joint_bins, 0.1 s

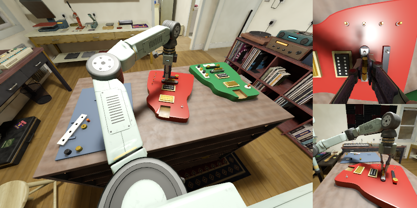R joints -17 110 89 73 71 97 -123, 777 -223 92, 0 -1 -100, 91 -42 0, 11. Torso joints 618. Base. Head -14 48. Camera 232 -19 466, 65 -16 -74, -24 -97 0

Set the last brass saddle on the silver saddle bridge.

128 128 128 128 128 128 128 0 128 128 128 128 128 128
